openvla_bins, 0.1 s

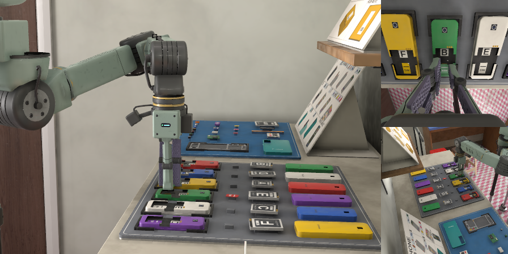R -44 108 1170, -1 98 19, -10 19 -98, 15. Base. Camera 369, 1 -98 -19

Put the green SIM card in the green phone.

128 130 129 128 130 128 25 128 128 128
